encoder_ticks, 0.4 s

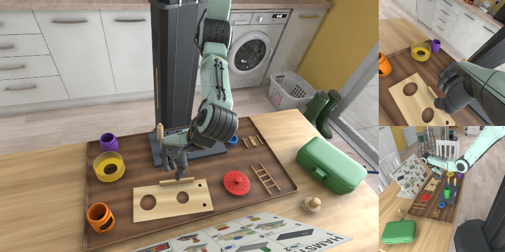R joints 42 25 66 -21 -105 146, 413 -413 100, 21 -19 -96, -97 11 -23, 26, tips 19 33 148, 31 78 150, 8 78 149, -13 48 80. Torso joints 769. Base. Camera 668 -625 659, -49 48 -73, 63 77 9
2523,2328,2800,1810,852,3708,26,19,33,148,31,78,150,8,78,149,-13,48,80,769,0,0,2048

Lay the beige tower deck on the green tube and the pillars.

2577,2402,2649,1938,851,3851,26,19,33,148,31,79,150,8,78,149,-13,49,80,768,0,0,2048
